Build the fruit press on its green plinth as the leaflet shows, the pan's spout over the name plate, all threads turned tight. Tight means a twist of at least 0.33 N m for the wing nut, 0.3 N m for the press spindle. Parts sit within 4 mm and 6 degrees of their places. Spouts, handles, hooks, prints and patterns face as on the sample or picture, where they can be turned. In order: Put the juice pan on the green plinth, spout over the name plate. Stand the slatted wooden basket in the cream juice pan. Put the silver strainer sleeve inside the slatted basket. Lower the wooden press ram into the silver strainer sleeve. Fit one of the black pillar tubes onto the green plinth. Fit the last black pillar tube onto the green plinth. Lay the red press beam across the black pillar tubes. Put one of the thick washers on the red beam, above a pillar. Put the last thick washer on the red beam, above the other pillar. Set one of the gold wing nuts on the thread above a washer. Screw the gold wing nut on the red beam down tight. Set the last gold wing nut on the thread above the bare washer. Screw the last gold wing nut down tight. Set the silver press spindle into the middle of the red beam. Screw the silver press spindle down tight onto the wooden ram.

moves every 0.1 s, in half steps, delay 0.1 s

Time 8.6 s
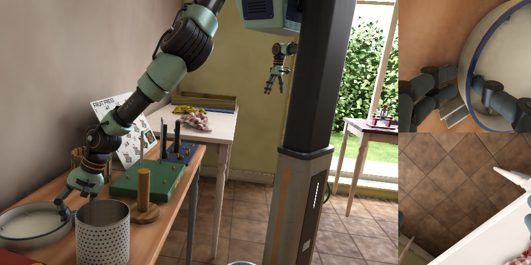C514 R614543680500600500425500434126t500425646i512574647m488574647e649479609 L420613429466593491409464477012t500515645i512485646m488485646e490497432

Li500504500m500504500
Lt500495500i500504500m500504500
Lt500495500i500504500m500504500
Li500504500m500504500
Lt500501500i500505500m500499500
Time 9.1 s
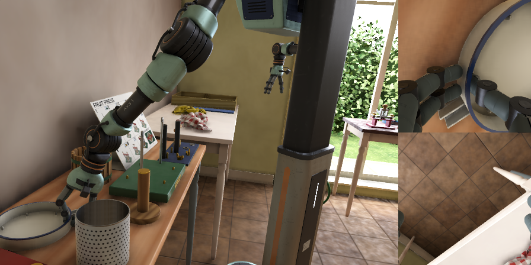C514 R614543680500600500425500434126t500425646i512574647m488574647e649479609 L420613430466593491409464477000t500508646i512491647m488490647e490497432

Lt500494497i500504498m500504498
Lt500481490i500513494m500514494
L501498498501500503500t500470481i500520488m500522488
Lt500469479i500523487m500524487
L501494498499500504500i500523487
L500490500497500508500
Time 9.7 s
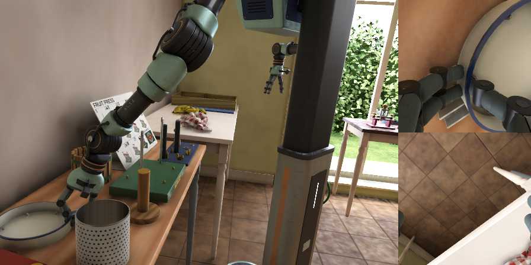C514 R614543680500600500425500434126t500425646i512574647m488574647e649479609 L420613429465593491410464477000t500506645i512493646m488492646e490497432

L501488498497500509500
L503488499499500510500m500524487
L503488499498500512500
L504484501498502512500
L503480510499502510500
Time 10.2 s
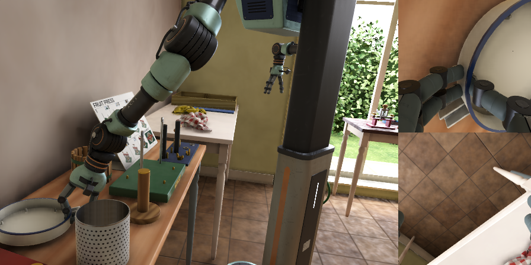C514 R614543680500600500425500434126t500425646i512574647m488574647e649479609 L420611430459590489412457477000t500506645i512493646m488492646e493496429

L502472524498504506500
L503464539499506504500
L508456551499508502500
L509450558499510502500
L510440569499514502500
